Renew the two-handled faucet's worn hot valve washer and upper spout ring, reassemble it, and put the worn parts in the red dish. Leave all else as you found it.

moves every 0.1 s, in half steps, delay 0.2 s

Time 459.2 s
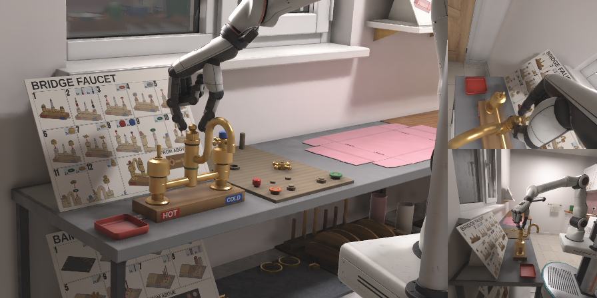C515 R486594645500600499400500506009t521545676i523586678m510563597r486558587l469558578e595503584

Rt498517495i503482494
Rt498517495l501500501
Rt497518495i504483494m499500501r500500501
Rt498519495i504482494
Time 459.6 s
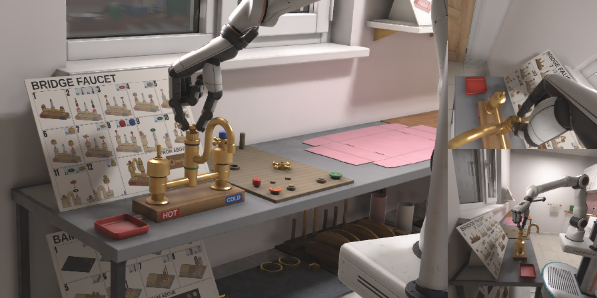C515 R486594645500600499400500506003t521549676i523582678m510563598r486558588l469558579e595503584

R503498500t498519495i504482494m500500501
Rt500520496i504481494
Rt501520496
Rt502520496i501481494
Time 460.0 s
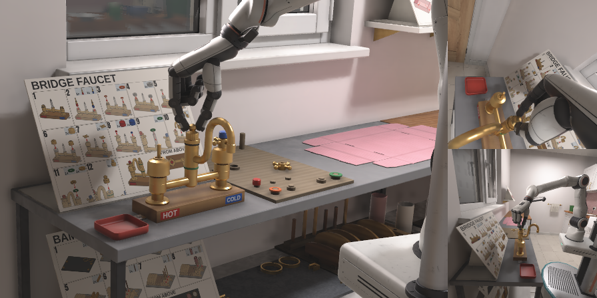C515 R486594645500600499400500506001t517550676i527582678m509563599r486558589l469558579e595503584

Ri499481493
Rt495501500i502497499
Rt494498500i503500499
Rt495496500i503501499
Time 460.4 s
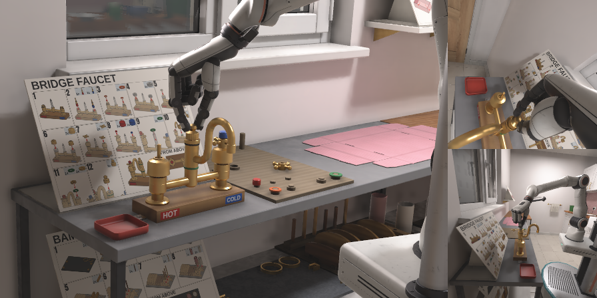C515 R486594645500600499400500506000t510556676i535578678m509563600r486558589l469558579e595503584

Rt501494500i500504500
Rt507492500i493507500
Rt513492500i488507500
Rt513494500i488505500
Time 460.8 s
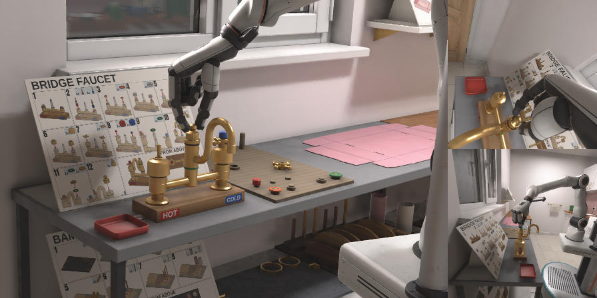C515 R486594645500600499400500506000t507551677i536581678m509563600r486558589l469558579e595503584

Rt508502499i493498499
Rt504511498i498489498
Rt502518496i501482496
Rt499518496i503482495
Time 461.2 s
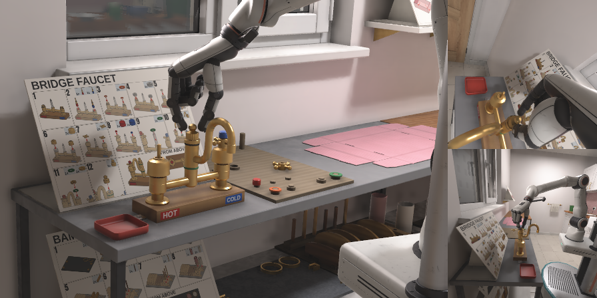C515 R486594645500600499400500506006t521547676i523585677m509563600r486558589l469558579e595503584

Rt498517495
Rt498518495i504483494
hold
Rt499519495i504482494
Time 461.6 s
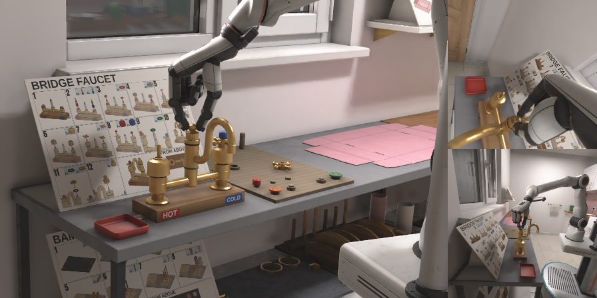C515 R486594645500600499400500506002t520549677i523582678m509563600r486558589l469558579e595503584

Rt500519495i504482494
Rt501520496i503481494
Rt502520496
Ri500481493
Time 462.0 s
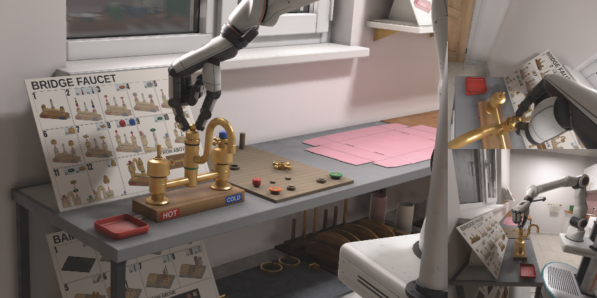C515 R486594645500600499400500506000t514552676i530581678m509563600r486558589l469558579e595503584

Rt496502500i503496499
Rt495499500i504499499
Rt495497500i504501499
Rt498496500i501502500
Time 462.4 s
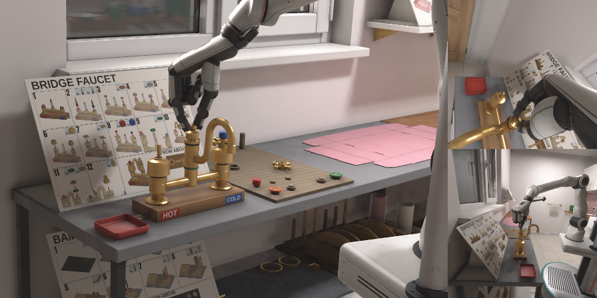C515 R486593645500600499400500506000t509556677i535578678m509563600r486558589l469558579e595503584

Rt504493500i495505500
Rt511492500i490507500
Rt514493500i488506500
Rt510498500i491501500
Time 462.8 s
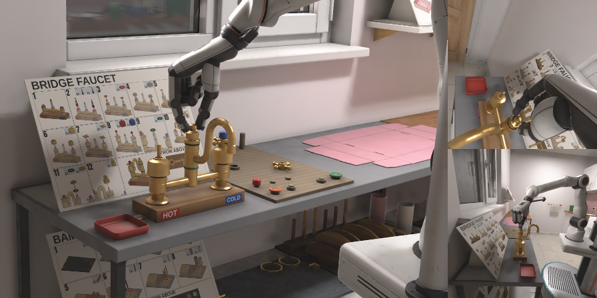C515 R486594645500600499400500506002t509550677i534582678m509563600r486558589l469558579e595503584

Rt506507498i496493498
Rt503516496i500484496
Rt502519495i502482495
Rt498517496i503482495
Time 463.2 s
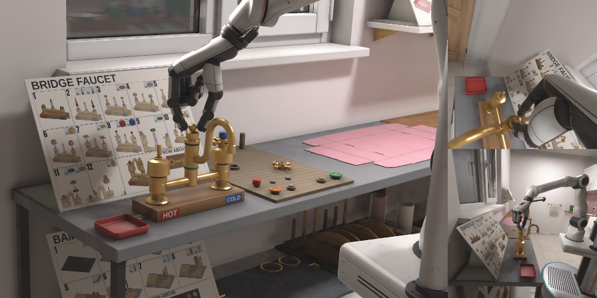C515 R486594645500600499400500506006t521547676i523584677m509563600r486558589l469558579e595503584

Rt498517495
Rt498518495i504483494
Rt498519495i504482494
Rt499520495i504482493
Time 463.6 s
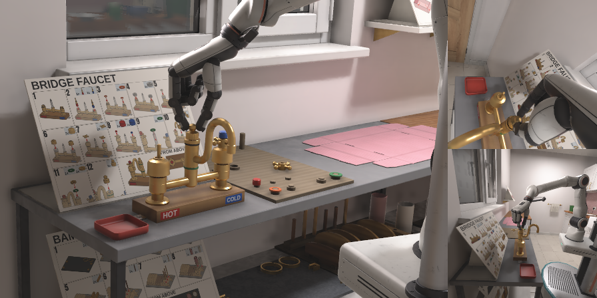C515 R486594645500600499400500506003t520549677i523582678m509563600r486558589l469558579e595503584

Rt500520495i503481493
Rt502520496i502481494
Ri501481494
Rt504519496
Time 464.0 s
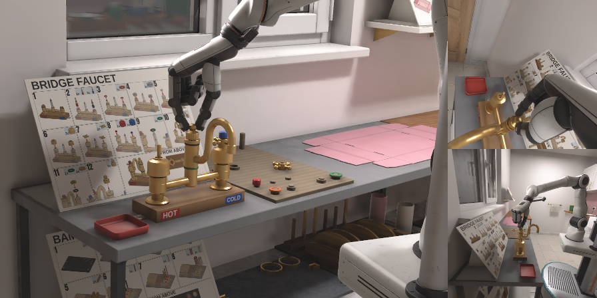C515 R486594645500600499400500506000t514552677i529581678m509563600r486558589l469558579e595503584

Rt495501500i503498499
Rt494498500i504500499
Rt496496500i503501499
Rt501493500i498504500
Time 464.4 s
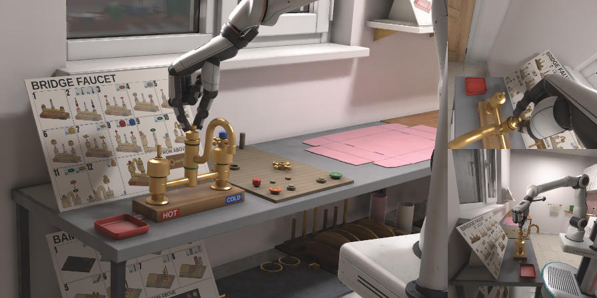C515 R486593645500600499400500506000t508556677i535578678m509563600r486558589l469558579e595503584

Rt508492500i492507500
Rt513492500i488507500
Rt512496500i489503500
Rt508503499i494496499
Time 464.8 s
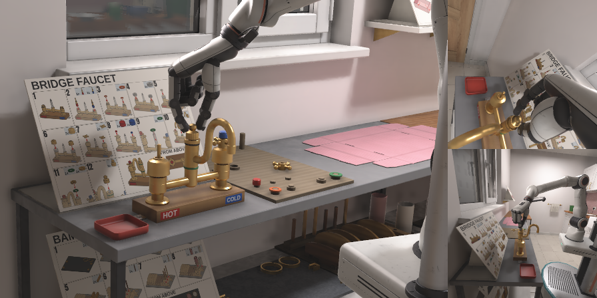C515 R486594645500600499400500506005t511548677i531584678m509563600r486558589l469558579e595503584

Rt504513497i499487497
Rt503518495i502482495
Rt499517496i503482495
Rt498517495
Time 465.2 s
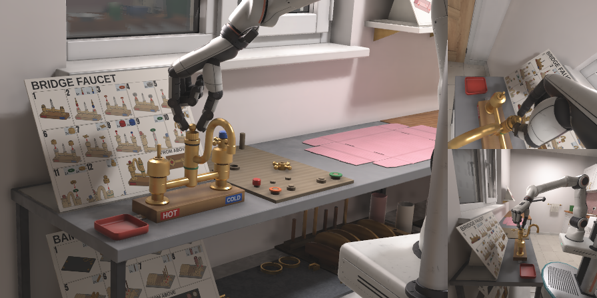C515 R486594645500600499400500506004t521548676i523582677m509563600r486558589l469558579e595503584

Rt498518495i504483494
Rt499519495
Rt499519495i504482493
Rt500520495
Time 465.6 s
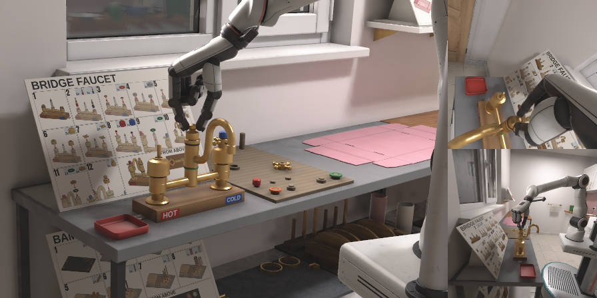C515 R486594645500600499400500506002t519549676i524582678m509563600r486558589l469558579e595503584

Rt501520496i503481494
Rt502520496i501481494
R503500500t504519496i499481494
Rt497501500i502497499
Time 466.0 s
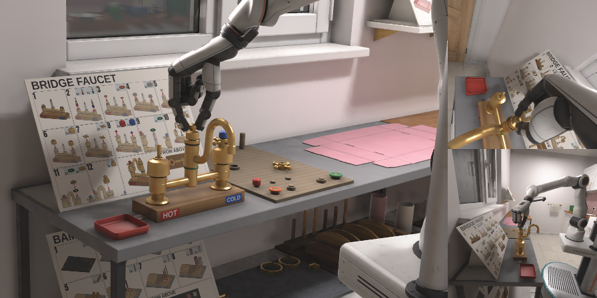C515 R486594645500600499400500506000t512554677i532580678m509563600r486558589l469558579e595503584

Rt496498500i504500499
Rt495497500i504501499
Rt499495500i500503500
Rt505493500i494506500
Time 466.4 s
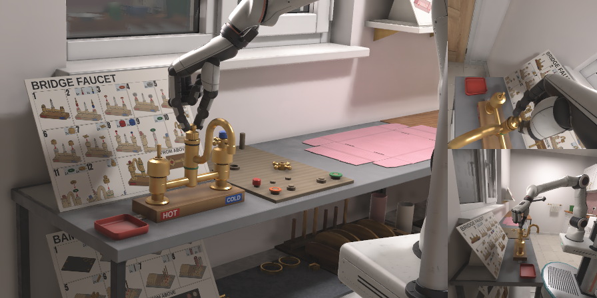C515 R486594645500600499400500506000t507555676i537579678m509563600r486558589l469558579e595503584

Rt512492500i489507500
Rt513494500i488505500
Rt509500499i492499499
Rt505509498i497491498
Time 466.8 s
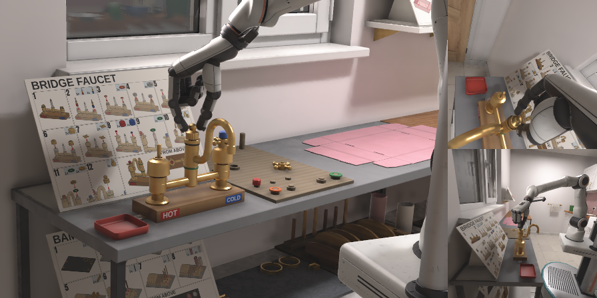C515 R486594645500600499400500506005t512548677i531585678m509563600r486558589l469558579e595503584

Rt503517496i501483496
Rt502518496i502482496
Rt498517496i503483495
Rt498518495i504483494
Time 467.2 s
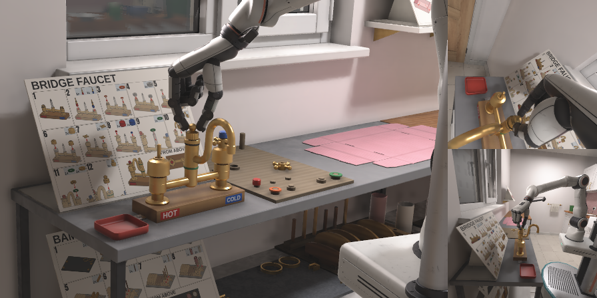C515 R486594645500600499400500506004t521548676i523583677m509563600r486558589l469558579e595503584

hold
Rt499519495i504482494
Rt500520495i504482493
Rt501520495
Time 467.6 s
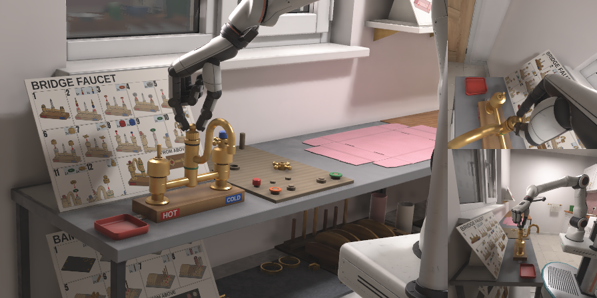C515 R486594644500600499400500506002t517550676i525581678m509563600r486558589l469558579e595503584

Rt502520496i502481494
Rt503520496i500481494
hold
Rt496500500i503498499
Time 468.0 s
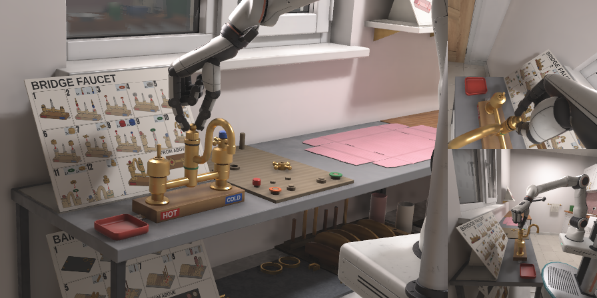C515 R486594644500600499400500506000t513553677i531580678m509563600r486558589l469558579e595503584

Rt495497500i505501499
Rt497496500i503502499
Rt502493500i497505500
Rt509492500i491507500
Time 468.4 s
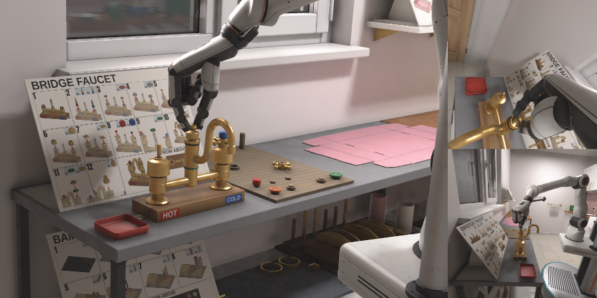C515 R486594645500600499400500506000t506554676i537579678m509563600r486558589l469558579e595503584

Rt514493500i488506500
Rt511497500i490502500
Rt506505499i495494499
Rt503514497i500486497
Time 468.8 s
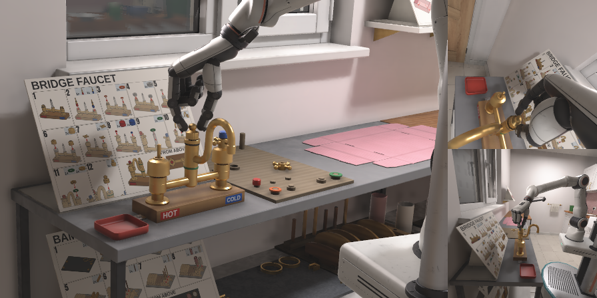C515 R486594645500600499400500506007t515546677i528586678m509563600r486558589l469558579e595503584

Rt503519495i502482495
Rt499518495i503482494
hold
Rt499518495i504482494
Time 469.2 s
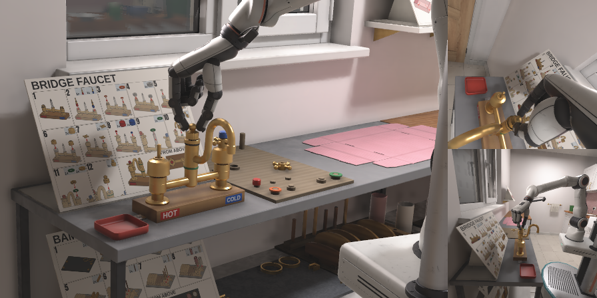C515 R486594645500600499400500506003t521549676i523582678m509563600r486558589l469558579e595503584

Rt498519495i504482494
Rt498520495i504481494
Rt500520495i503481493
Rt502520496i502481494
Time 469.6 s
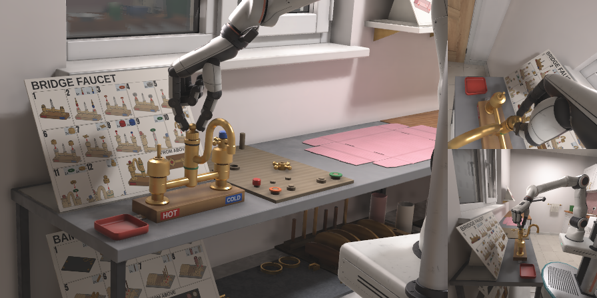C515 R486594645500600499400500506002t517550677i526582678m509563600r486558589l469558579e595503584

Ri501481494
Rt504519496i499481493
Rt496501500i502497499
Rt495498500i504500499
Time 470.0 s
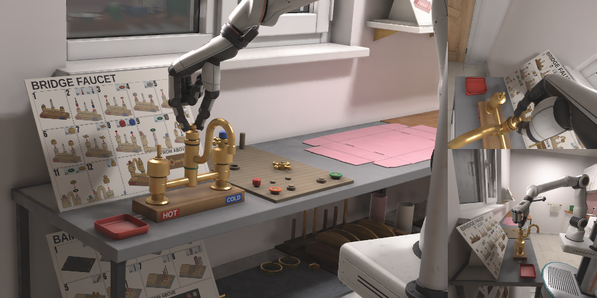C515 R486593644500600499400500506000t511554677i534579679m509563600r486558589l469558579e595503584

Rt496497500i504501499
Rt500495500i499504500
Rt507493500i493507500
Rt513492500i488507500
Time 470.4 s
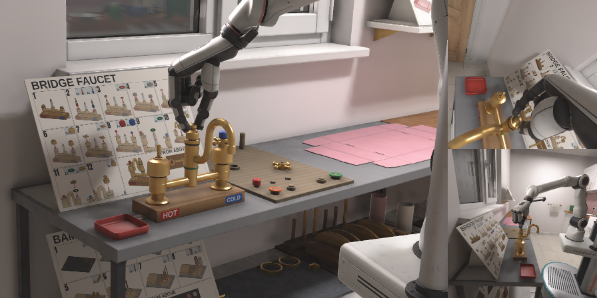C515 R486594645500600499400500506000t506553677i538579678m509563600r486558589l469558579e595503584

Rt513494500i488505500
Rt508501499i493498499
Rt504511498i498489498
Rt502518496i501482496
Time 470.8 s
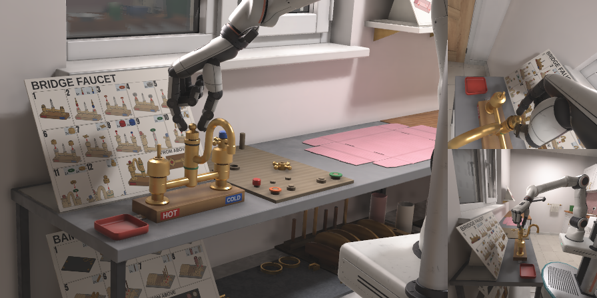C515 R486594645500600499400500506009t518545677i526587678m509563600r486558589l469558579e595503584

Rt498518496i502482495
Ri503482494
Rt498518495i504483494
Rt499519495i505482494
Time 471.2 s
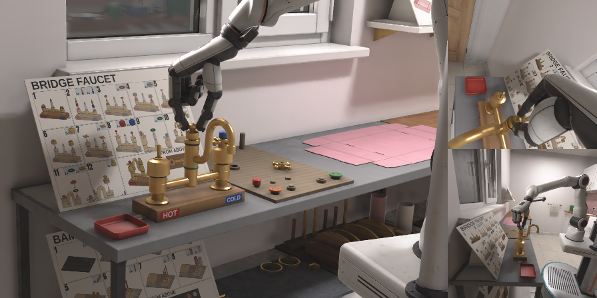C515 R486594645500600499400500506003t520549677i522582678m509563600r486558589l469558579e595503584

Rt499519495
Rt499520495i503481494
Rt501520495i503481493
Rt502520495i502481493
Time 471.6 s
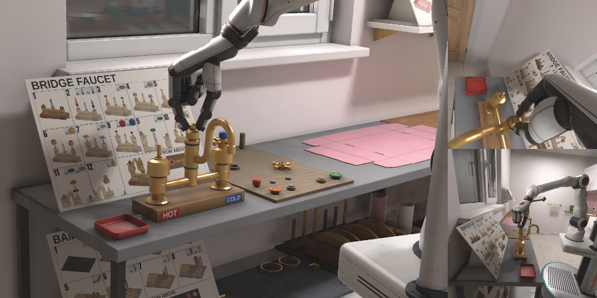C515 R486594644500600499400500506001t516550677i527582678m509563600r486558589l469558579e595503584

Rt503520496i500481494
Rt496502500i502496499
Rt495500500i503499499
Rt495498500i504501499
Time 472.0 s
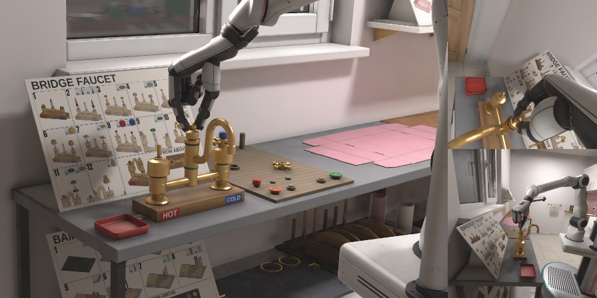C515 R486593644500600499400500506000t511554677i533579678m509563600r486558589l469558579e595503584

Rt498496500i501502500
Rt504493500i496505500
Rt511492500i490507500
Rt514494500i488506500
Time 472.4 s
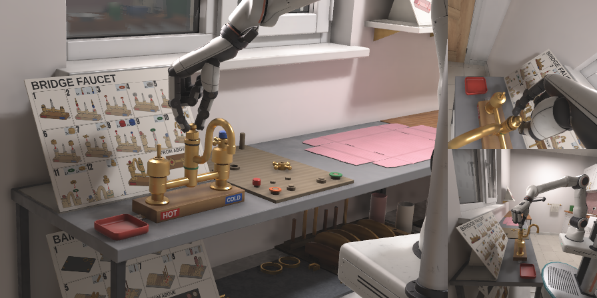C515 R486594645500600499400500506000t505553677i537580678m509563600r486558589l469558579e595503584

Rt510498499i491501499
Rt505507498i496492498
Rt503516496i500485496
Rt503519496i502482496
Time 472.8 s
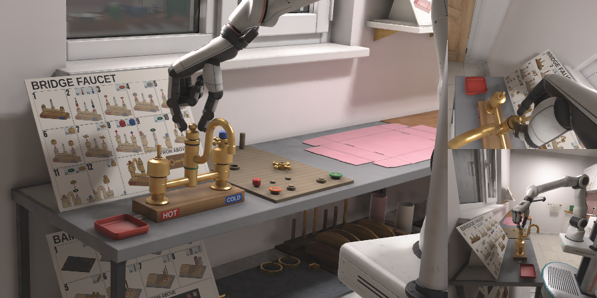C515 R486594645500600499400500506009t520545676i524586678m509563600r486558589l469558579e595503584

Rt499517496i503482495
Rt498517495
Rt498518495i504483494
Rt499519495i505482494
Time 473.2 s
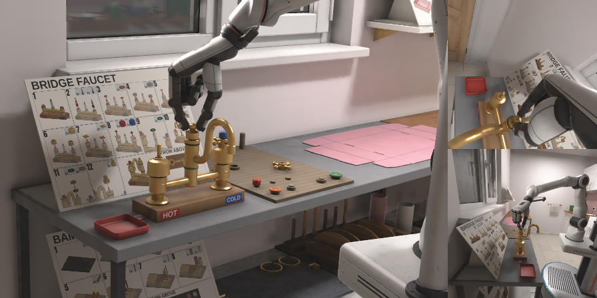C515 R486594645500600499400500506003t520549677i523582678m509563600r486558589l469558579e595503584

Rt499520495
Rt500520495i503481493
Rt502520496i502481494
Rt503520496i501481494
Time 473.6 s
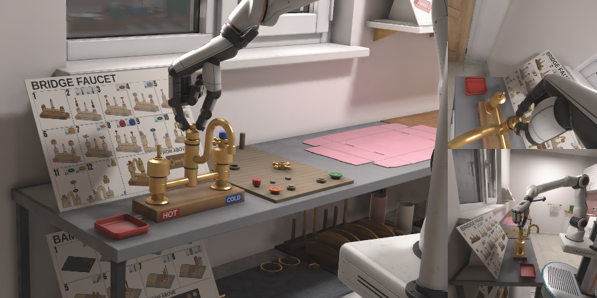C515 R486593645500600499400500506000t515551677i528581678m509563600r486558589l469558579e595503584

Ri499481493
Rt496501500i503498499
Rt495498500i505500499
Rt496497500i503502499
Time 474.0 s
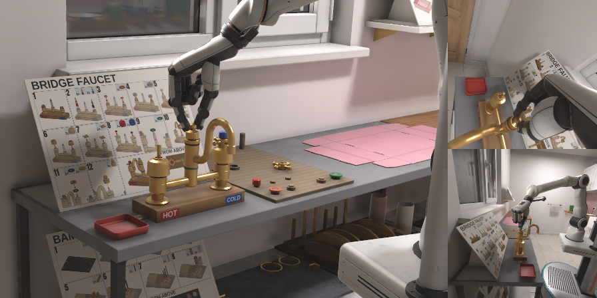C515 R486593644500600499400500506000t510555677i534578678m509563600r486558589l469558579e595503584

Rt501494500i498504500
Rt508492500i492507500
Rt513492500i488507500
Rt512496500i489503500
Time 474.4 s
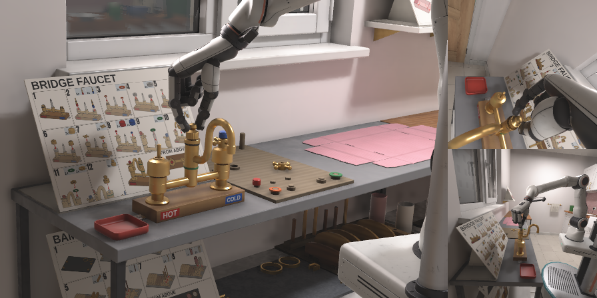C515 R486594645500600499400500506000t507551677i535582678m509563600r486558589l469558579e595503584

Rt507503499i494496499
Rt504513497i499487497
Rt503518495i502482495
Rt499518496i503482495
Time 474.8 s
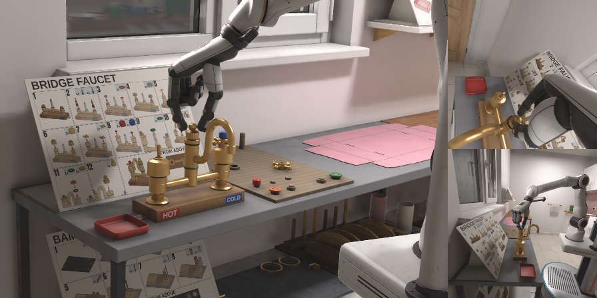C515 R486594645500600499400500506007t520546676i523585678m509563600r486558589l469558579e595503584

Rt498518495
Ri503482494
Rt499519495i504482494
Rt500520495
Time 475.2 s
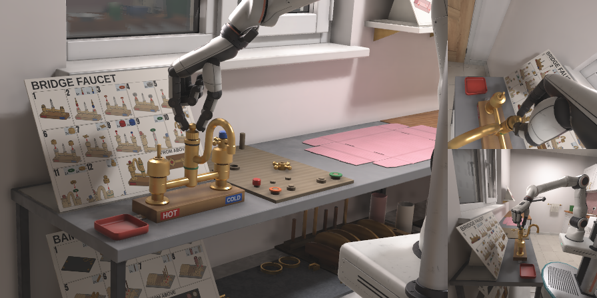C515 R486594645500600499400500506003t519549677i524582678m509563600r486558589l469558579e595503584

Ri504481493
Rt502520495
Rt503520496i501481494
Ri499481494
